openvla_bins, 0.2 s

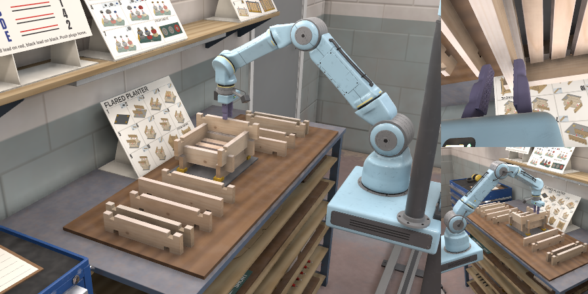R 20 -115 1853, 0 92 39, -48 34 -81, 27. Base. Camera 795, 0 -92 -39

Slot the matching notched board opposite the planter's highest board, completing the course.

125 103 110 128 128 128 97 128 128 128
